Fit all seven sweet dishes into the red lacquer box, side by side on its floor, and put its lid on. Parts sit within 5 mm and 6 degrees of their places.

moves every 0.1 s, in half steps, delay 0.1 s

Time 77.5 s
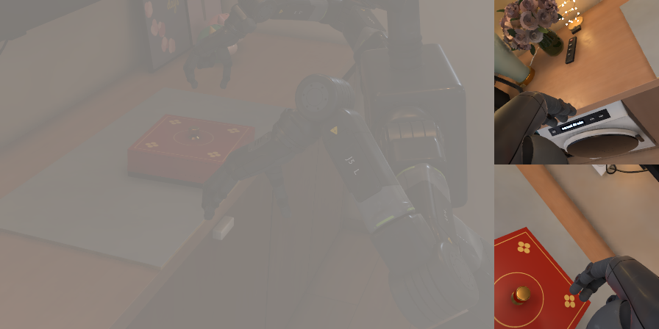C525 R482658707498600501400498497052t515513624i523580625m506580625r490539564l479539559e569626754 L506648527500600500600500495096t515512623i521394624m504394625r487393622l472396602e570651482

R532498558499502498500
R521498539
R510498520
hold
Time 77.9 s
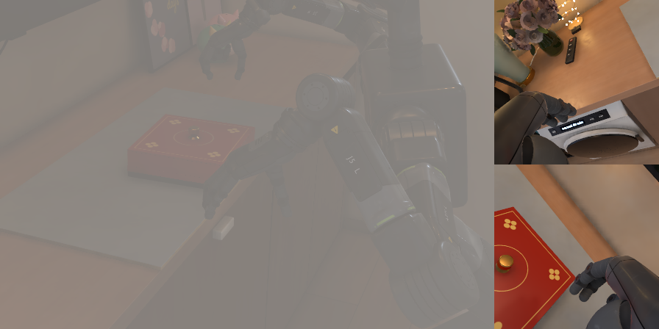C525 R490658720499600500400499498052t515513624i523580625m506580625r490540566l479539559e580634756 L506648527500600500600500495096t515512623i521394624m504394625r487393622l472396602e570651482

hold
hold
R500500500
hold
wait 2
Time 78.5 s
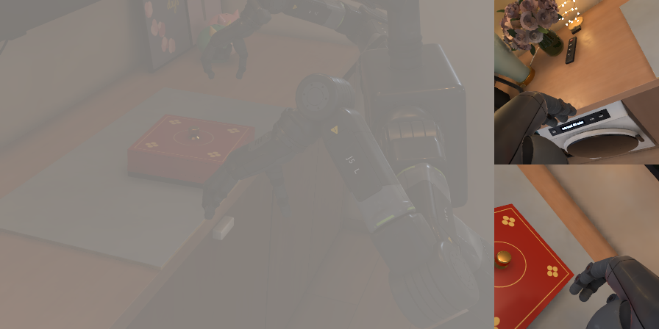C525 R490658721499600500400499498052t515513624i523580625m506580625r490540566l479539559e581635756 L506648527500600500600500495096t515512623i521394624m504394625r487393622l472396602e570651482

R497500500
hold
R500500500
hold
hold
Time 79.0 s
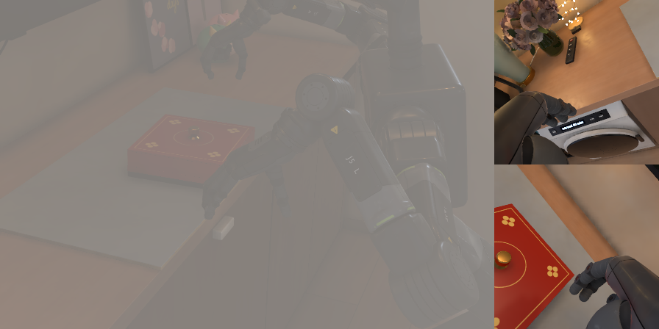C525 R490658721500600500400500498052t515513624i523580625m506580625r490540566l479539559e580635756 L506648527500600500600500495096t515512623i521394624m504394625r487393622l472396602e570651482

hold
hold
hold
hold
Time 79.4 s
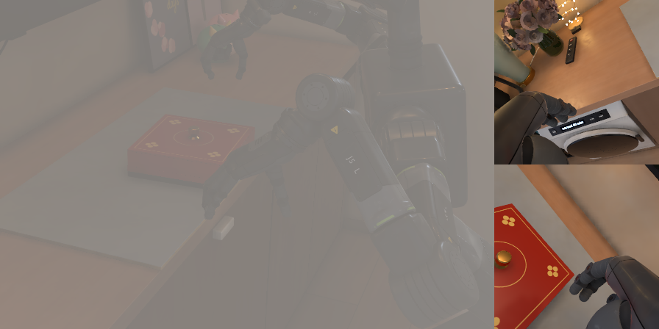C525 R490658721499600500400499498052t515513624i523580625m506580625r490540566l479539559e581635756 L506648527500600500600500495096t515512623i521394624m504394625r487393622l472396602e570651482

hold
hold
hold
hold
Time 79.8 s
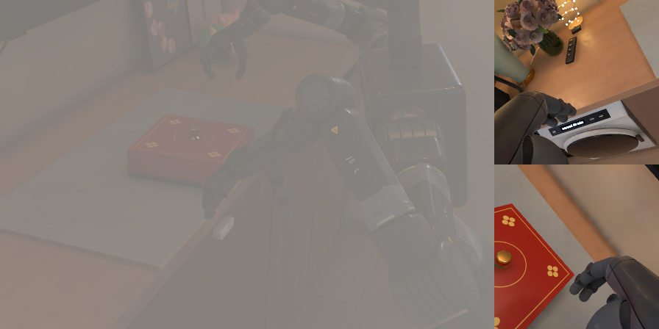C525 R490658721499600500400499498052t515513624i523580625m506580625r490540566l479539559e581635756 L506648527500600500600500495096t515512623i521394624m504394625r487393622l472396602e570651482

done
